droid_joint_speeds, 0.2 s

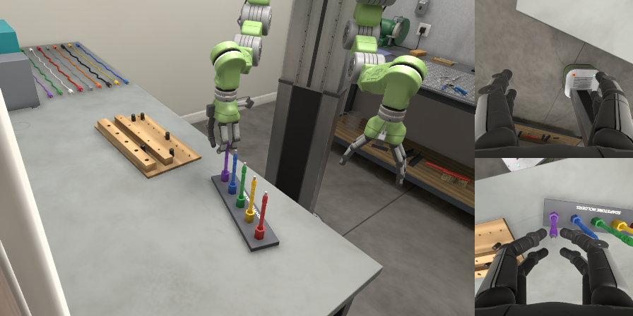R joints -20 18 36 53 129 136 87, 565 -27 149, 0 0 -100, 48 88 0, 19, tips 19 -18 147, 18 18 147, -18 18 146, -18 -18 146. L joints 26 -16 72 56 122 145 -174, 452 377 178, 0 0 -100, 0 -100 0, 126, tips 18 74 147, 18 -74 147, -18 -74 147, -18 74 147. Torso joints 842. Base. Camera 1311 424 670, -74 -39 -54, -51 86 8

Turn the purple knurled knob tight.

[-0.06, 0.01, 0.19, -0.31, 0.14, -0.19, -2.01, 0.84, 0.000, 0.000, 0.000, 0.000, 0.000, 0.000, 0.000, 0.000, 0.000, 0.000, 0.000, 0.000, 0.00, 0.00, 0.00, 0.00, 0.00, 0.00, 0.00, 0.00, 0.000, 0.000, 0.000, 0.000, 0.000, 0.000, 0.000, 0.000, 0.000, 0.000, 0.000, 0.000, 0.000, 0.000, 0.000, 0.00]
